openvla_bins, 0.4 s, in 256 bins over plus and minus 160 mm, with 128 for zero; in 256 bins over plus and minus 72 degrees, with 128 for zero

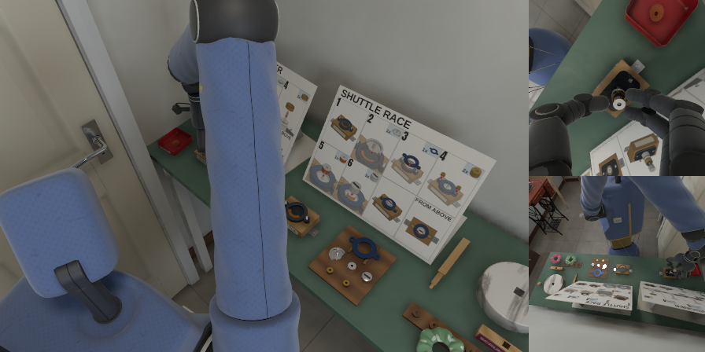R -165 -98 1233, 7 65 76, 12 -76 64, 22, tips 0 -23 158, 15 22 160, -15 22 160. Base. Camera 930, -6 -65 -76

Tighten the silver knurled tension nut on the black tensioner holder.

128 128 128 128 130 131 15 128 134 128 128 122 128 128 122 128 128 128 128
